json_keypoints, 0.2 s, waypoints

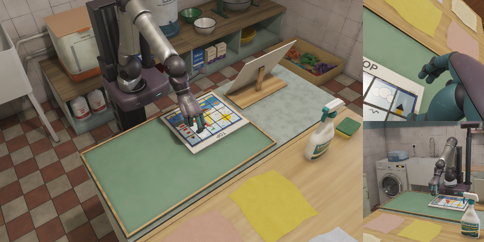R 544 33 112, -1 0 -100, 99 -12 -1, 58, tips 15 10 125, 24 83 126, 6 83 126, -10 40 66, -21 40 59. Base. Camera 1216 -446 950, -60 37 -70, 57 82 -5
{"arm": {"points": [544.8, 32.3, 232.5, 505.5, 37.1, 112.8, 582.5, 28.0, 112.2], "thumb": [14.8, 10.4, 124.6], "index": [24.1, 82.7, 125.8], "middle": [6.2, 83.2, 125.7], "ring": [-10.1, 40.5, 65.5], "little": [-21.3, 39.6, 59.3]}, "base": [0.0, 0.0, 0.000]}

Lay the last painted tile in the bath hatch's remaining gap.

{"arm": {"points": [540.3, -74.9, 252.5, 503.7, -68.2, 131.9, 580.2, -82.9, 133.1], "thumb": [14.3, 9.6, 124.6], "index": [24.1, 83.3, 125.8], "middle": [6.2, 83.7, 125.7], "ring": [-10.2, 40.6, 65.0], "little": [-21.0, 39.6, 59.3]}, "base": [0.1, 0.3, 0.001]}
